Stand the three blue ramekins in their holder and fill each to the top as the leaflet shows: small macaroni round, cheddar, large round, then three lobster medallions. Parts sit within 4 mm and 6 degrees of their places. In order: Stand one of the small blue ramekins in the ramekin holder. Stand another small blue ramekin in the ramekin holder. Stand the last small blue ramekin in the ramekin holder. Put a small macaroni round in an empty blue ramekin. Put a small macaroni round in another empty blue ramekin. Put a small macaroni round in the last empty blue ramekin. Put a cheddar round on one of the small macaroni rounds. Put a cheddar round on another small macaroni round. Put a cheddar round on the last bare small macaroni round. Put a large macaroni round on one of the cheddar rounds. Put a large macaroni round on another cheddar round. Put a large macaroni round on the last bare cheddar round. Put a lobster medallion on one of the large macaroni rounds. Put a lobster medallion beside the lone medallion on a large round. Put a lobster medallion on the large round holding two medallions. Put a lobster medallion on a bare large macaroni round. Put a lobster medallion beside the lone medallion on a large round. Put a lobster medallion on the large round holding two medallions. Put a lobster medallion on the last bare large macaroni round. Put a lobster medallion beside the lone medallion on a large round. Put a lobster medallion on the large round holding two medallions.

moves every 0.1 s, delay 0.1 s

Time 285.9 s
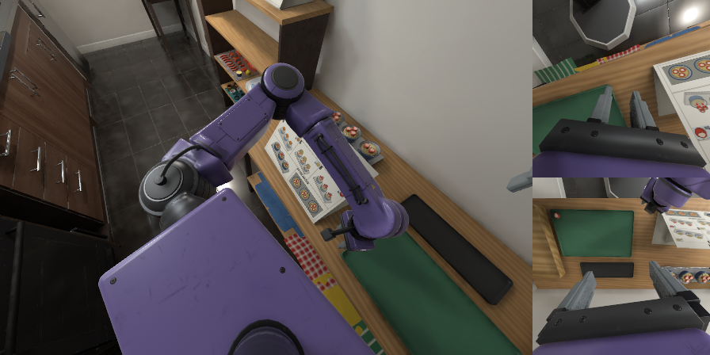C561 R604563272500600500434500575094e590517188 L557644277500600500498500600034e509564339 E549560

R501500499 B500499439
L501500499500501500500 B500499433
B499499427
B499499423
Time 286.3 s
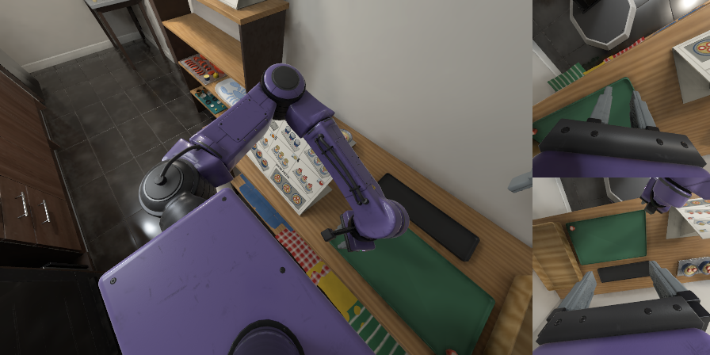C561 R604563272500600500434500575094e590517189 L557645277500600500498500600034e507564339 E549560

B499499420
B499499418
R500500499 B499499417
B499499416
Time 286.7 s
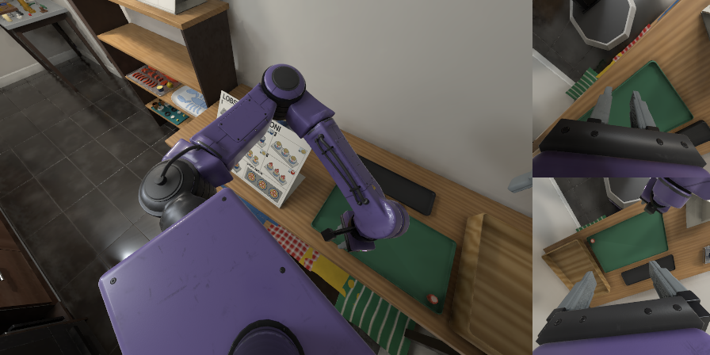C561 R604563272500600500434500575094e589517186 L557645277500600500499500600034e510564339 E549560

B499499417
B499499419
B499499423
B499499427
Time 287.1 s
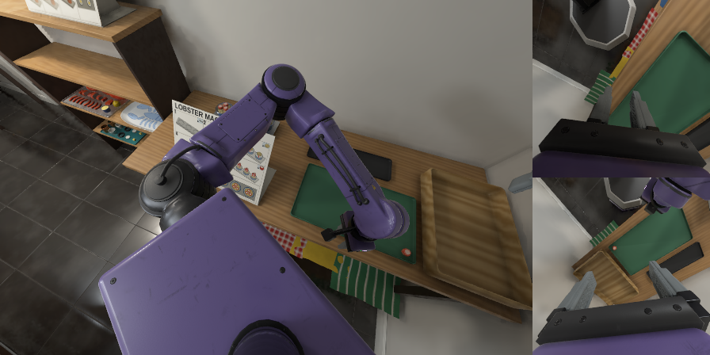C561 R604563272500600500434500575094e589517187 L557645277500600500498500600034e510564339 E549560

B499499432
R499500501 B499499438
B499499445
B499499452
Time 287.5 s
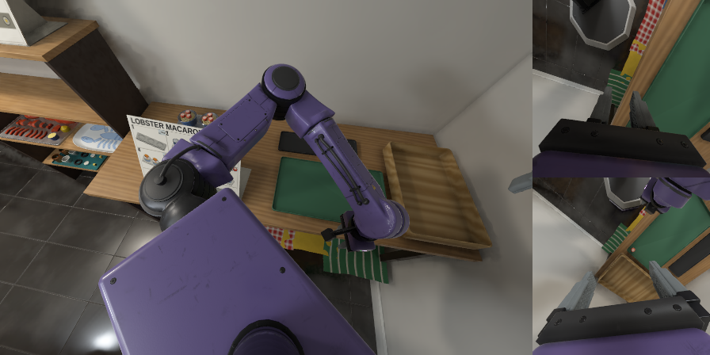C561 R604564272500600500434500575094e589517188 L557645277500600500498500600034e509564339 E549560

R499499501 L499500501 B499499460
B499499468
B499498477
R499500501 B499498486
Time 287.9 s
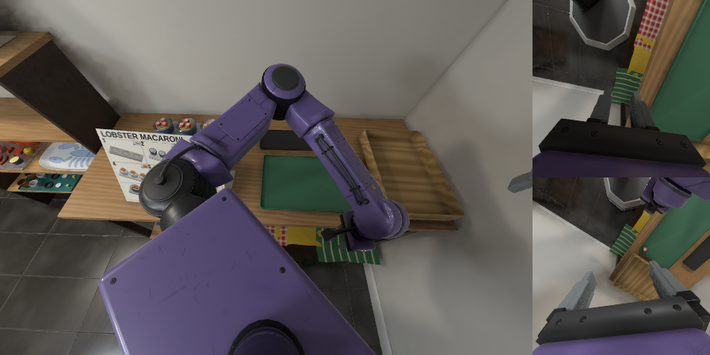C561 R604563272500600500434500575094e590517189 L557645277500600500498500600034e507564340 E549560

R499500502 L499500501500499500500
hold
hold
hold
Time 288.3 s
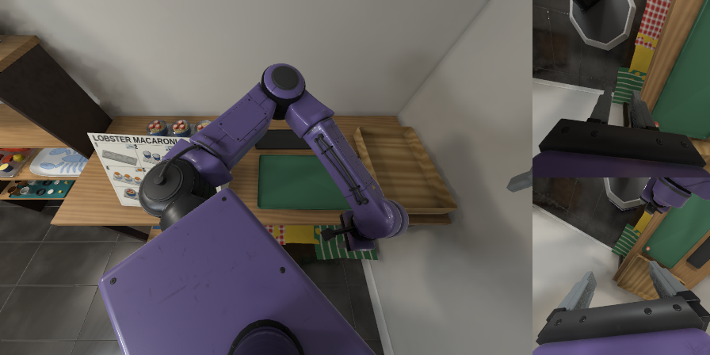C561 R604563273500600500434500575094e590517190 L557645277500600500498500600034e507564340 E549560

hold
L506501505 B500500500
L512502512
L521504521
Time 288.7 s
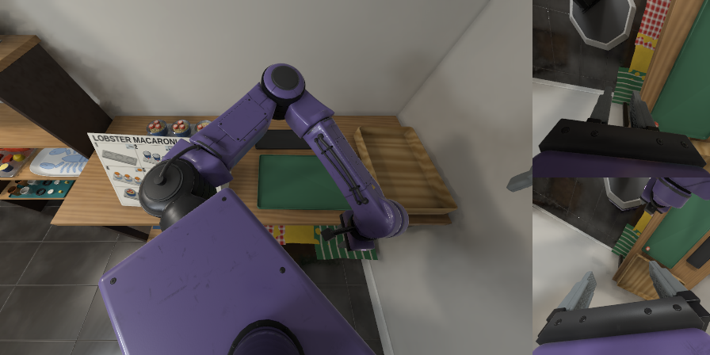C561 R604563273500600500434500575094e590517190 L558645278500600500498500600034e507564340 E549560

L528505527500501500500e499509502
L534506533e502514500
L538507537e503515499
L541508539e506513496
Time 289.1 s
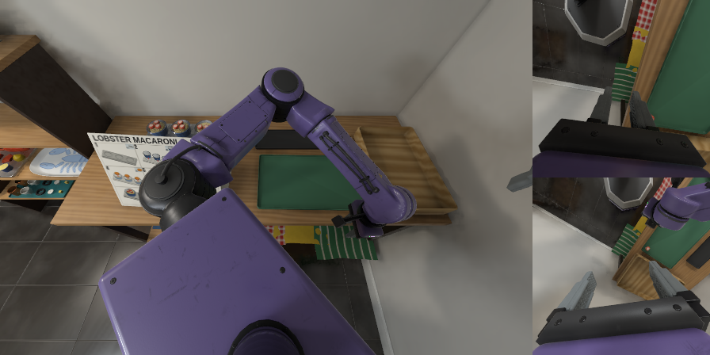C561 R604563272500600500434500575094e590517190 L567646287500600500498500600034e507567340 E549560

L542508540500501500500e510515493
L542509540e512516490
L540512539e515518487
L538518537501501499500e516519484
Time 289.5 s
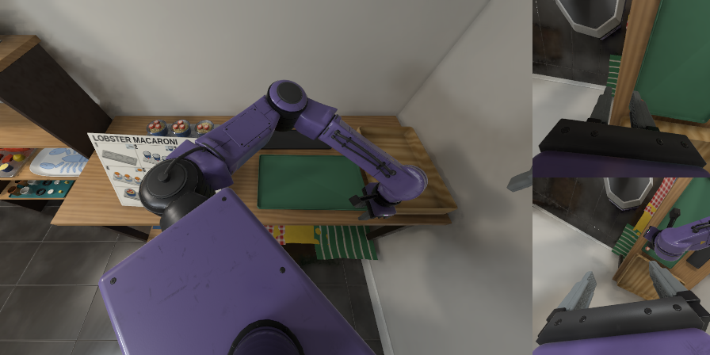C561 R604564272500600500434500575094e590517190 L584650303499600499499501600034e511574337 E549560

L536521534e517522481
L529525527
L521527520
L512526511
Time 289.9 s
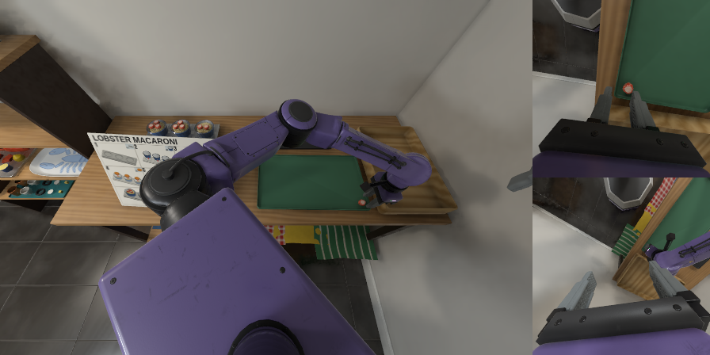C561 R604563272500600500434500575094e590517190 L595657314499600499500501600034e516580331 E549560

L506521505
L502512501
hold
L500501499
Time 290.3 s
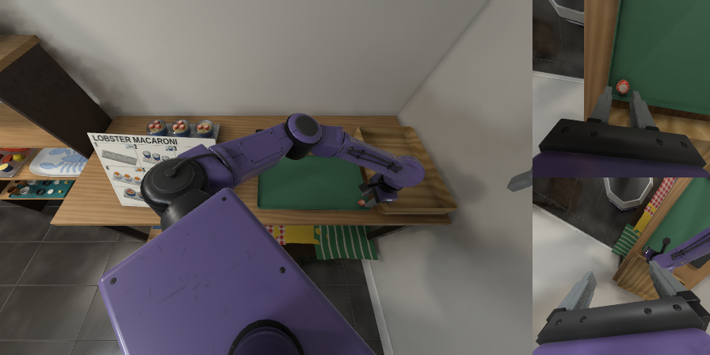C561 R604563272500600500434500575094e590517190 L598665318499600500500500600034e519585327 E549560

hold
hold
L500500501
L501500502
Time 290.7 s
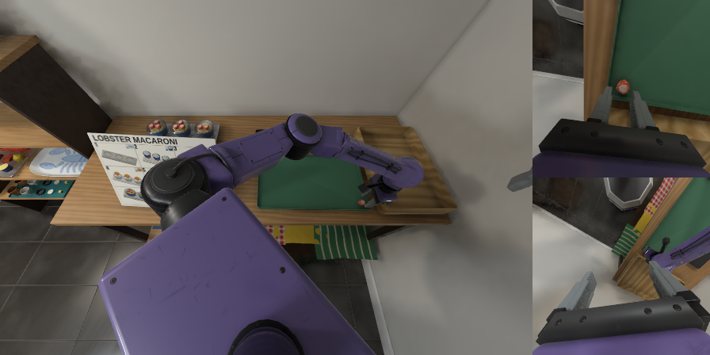C561 R604563272500600500434500575094e590517190 L598665317500600500500500600034e519585327 E549560

hold
hold
hold
L500505500
L499511500
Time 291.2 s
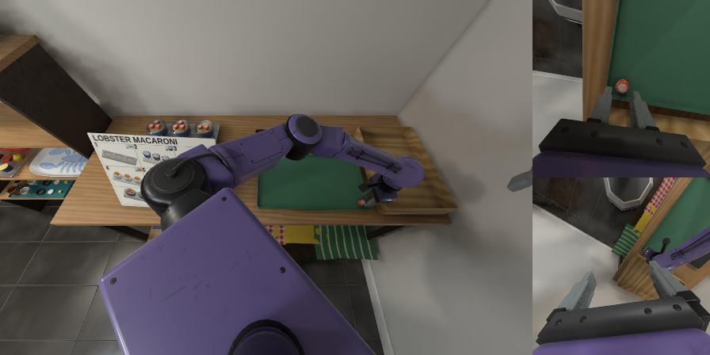C561 R604563272500600500434500575094e590517190 L599665318500600500500500600034e519585327 E549560

L499515500
L500515500
L500512500
L500510500
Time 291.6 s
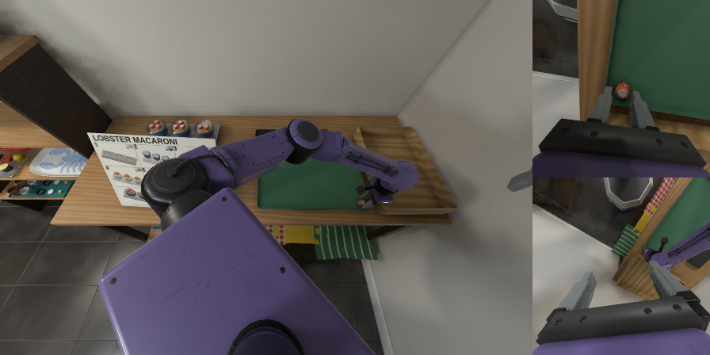C561 R604563272500600500434500575094e590517190 L599670318500600500500500600034e519587325 E549560

L500506500
hold
hold
hold
L500500500500500500485
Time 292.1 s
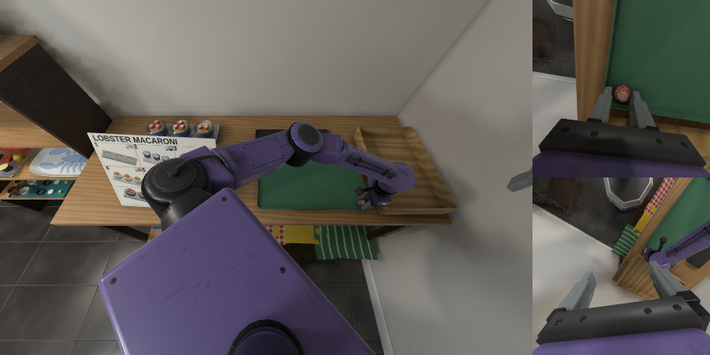C561 R604563272500600500434500575094e590517190 L599672318500600500500500600034e520589324 E549560

hold
hold
hold
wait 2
L500490500e497498504
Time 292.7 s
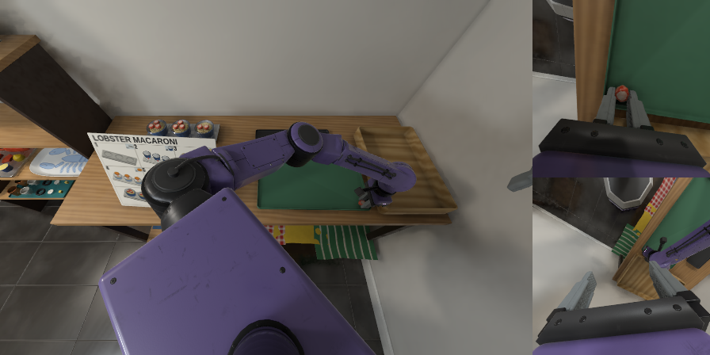C561 R604563272500600500434500575094e590517190 L599672318500600500500500600023e520589324 E549560

L499480501
L496466503500498500500
L490458506500495500500
L477457513500492500500e475473533
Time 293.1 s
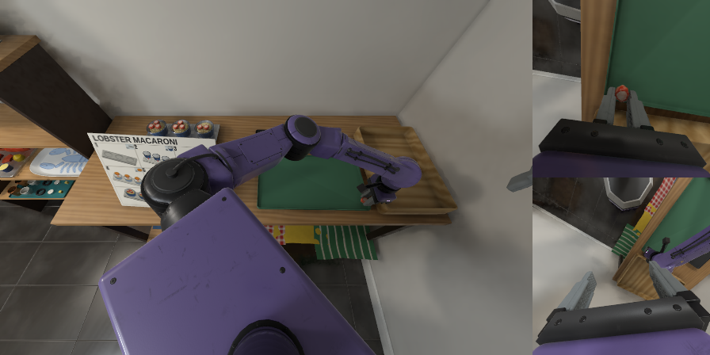C561 R604563272500600500434500575094e590517190 L597662319501600501498499600023e517583329 E549560

L463463520499490500500
L452473527499489501500
L447483530499488501500e451481537
L444492531499488501500e449487533
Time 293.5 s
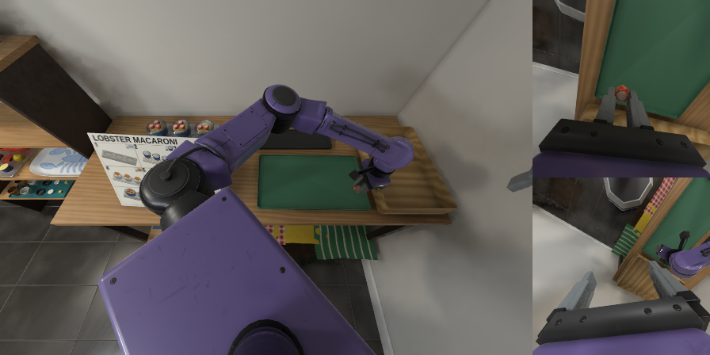C561 R604563272500600500434500575094e590517190 L584651326501600500486500599023e506576341 E549560

L443497531499488501500e445493528
L443499532500488502500e445494523
L443500532500487502500
L443501532500487501500
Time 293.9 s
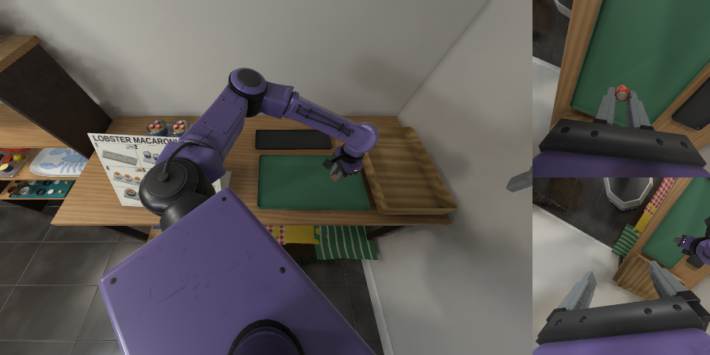C561 R604564272500600500434500575094e590517190 L564650338501600500471500596023e486572352 E549560

L443501532500488501500e442498510
L444501532500488501500
L443501532500488501500
L443501532499488501500
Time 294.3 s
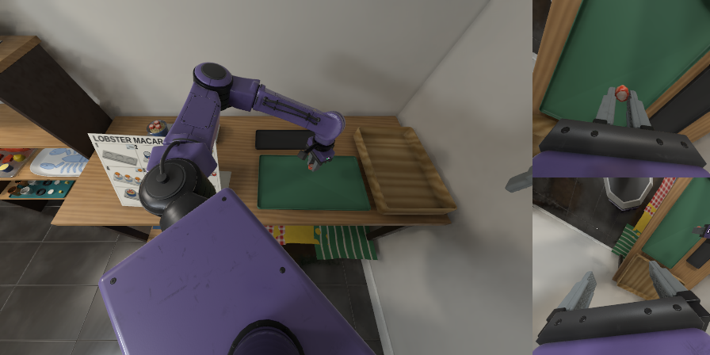C561 R604564272500600500434500575094e590517190 L543650349501600500456500590023e465571356 E549560

L443500532499488501500e444503493
L443501532500488501500e446507490
L443501532500488501500
L443501532500488501500
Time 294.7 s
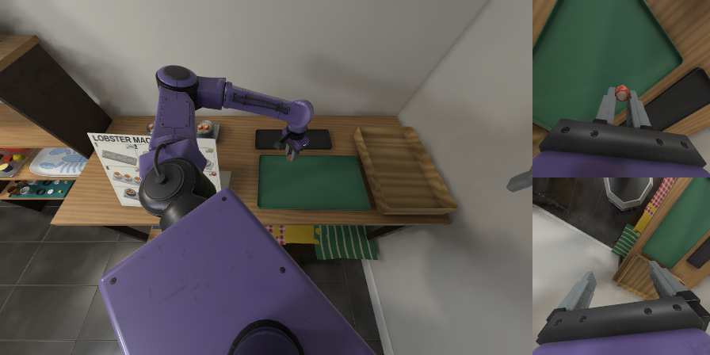C561 R604563272500600500434500575094e590517190 L523650361501600500443501582023e444571354 E549560

L443500531500488501500
L444500531500488501500
L444501531500488501500
L444501532500488500500
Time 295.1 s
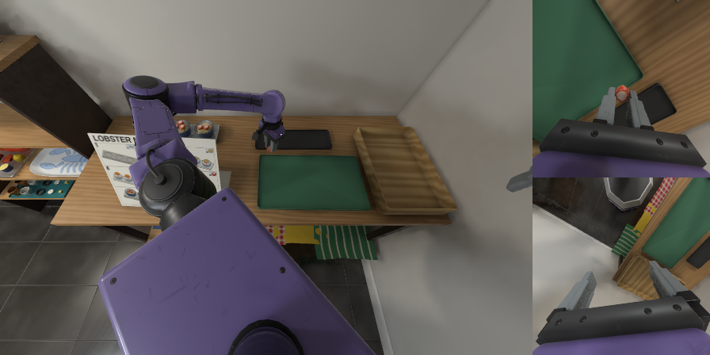C561 R604564272500600500434500575094e590517190 L502650373500600500431501573023e427573347 E549560

L444500532500488500500
L444500531500488501500
L444500531500488501500
L445500531501488501500
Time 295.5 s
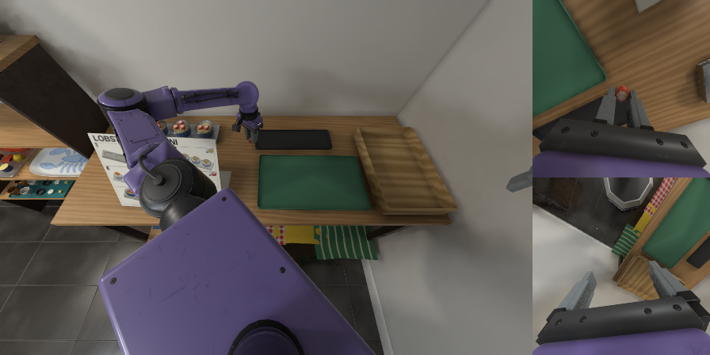C561 R604564272500600500434500575094e590517190 L478650386501600499420501560023e413576337 E549560

L445500532501488500500
L445500531501488500500
L444500531500488500500
L444500531500488501500
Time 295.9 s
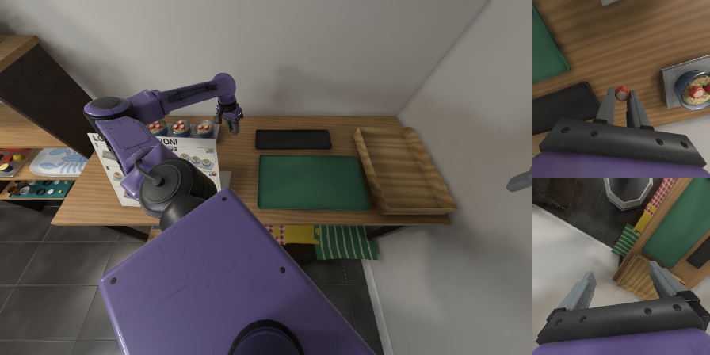C561 R604564272500600500434500575094e590517190 L458650398501600500411501546023e408577332 E549560

L444500532500488501500
L446500531501488501500
L447501531501488501500
L452503528501488501500
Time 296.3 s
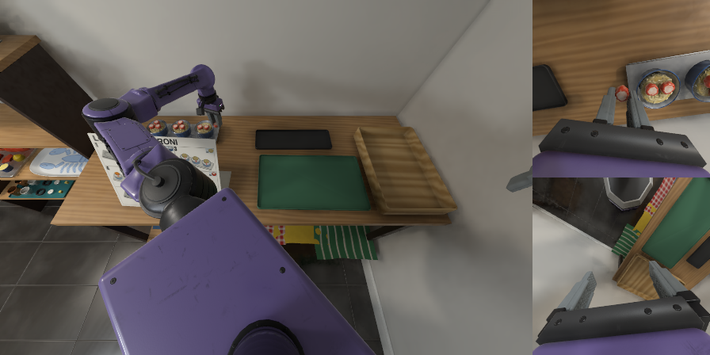C561 R604564272500600500434500575094e590517190 L440650408501600500406501534023e408577332 E549560

L459505524501489501500
L470507518501490500500
L480508512501492500500
L490506506
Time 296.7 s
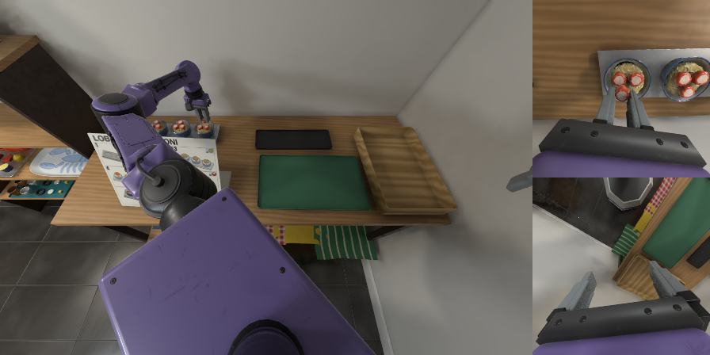C561 R604564272500600500434500575094e590517190 L424653417501600500402501519023e413577336 E549560

hold
hold
hold
hold
L500501503
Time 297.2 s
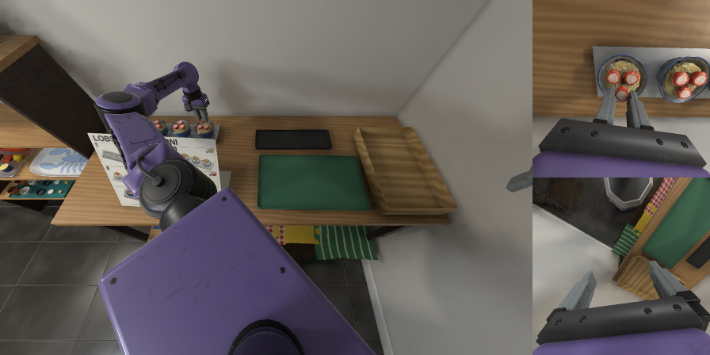C561 R604564272500600500434500575094e590517190 L423654417500600501402500518023e413577337 E549560

L499502505
L499503505499500501500
L500505502
L500507500
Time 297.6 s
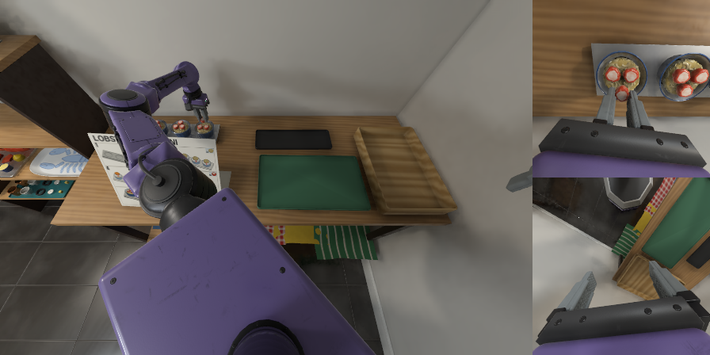C561 R604564272500600500434500575094e590517190 L423655419500600500402500518023e415576338 E549560

L500509500
L500509500
L500508500
L500505500
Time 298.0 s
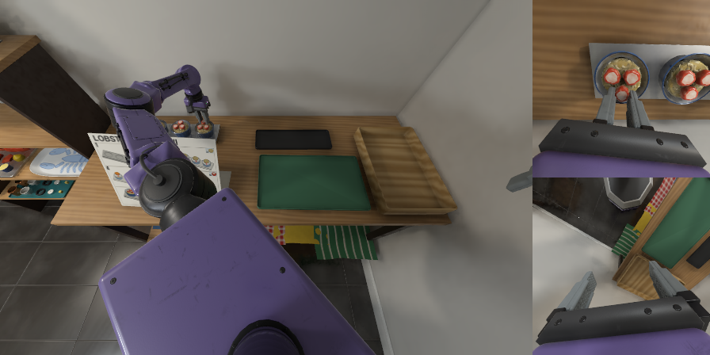C561 R604564272500600500434500575094e590517190 L423658419500600500402500518023e417576340 E549560

L500503500500500500510
L500501499500500500507
hold
hold
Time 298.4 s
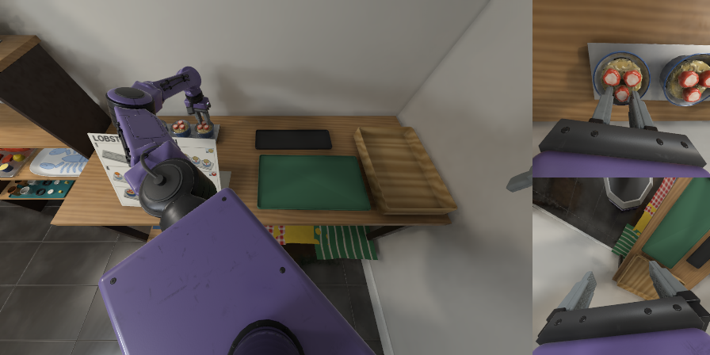C561 R604564272500600500434500575094e590517190 L423659419500600500402500518030e417576340 E549560

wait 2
L500492500
L501483500
L502471497
L503462493
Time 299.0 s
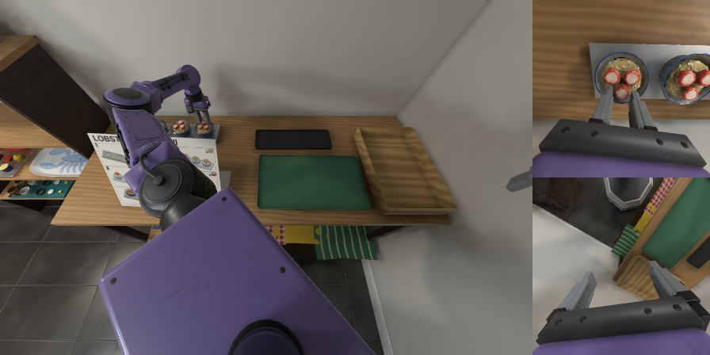C561 R604564272500600500434500575094e590517190 L423656419500600500402500518030e416576339 E549560

L504456485
L506454477500500500522
L508458468
L510464462500500500531
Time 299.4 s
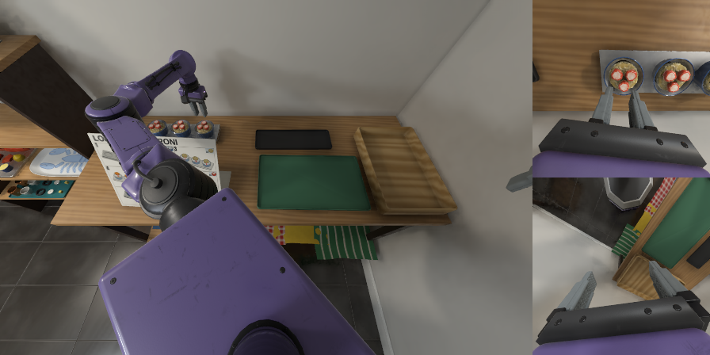C561 R604564272500600500434500575094e590517190 L425639413500600500402500518052e406578329 E549560

L511473460
L510481464499500500521
L508489471
L507494479
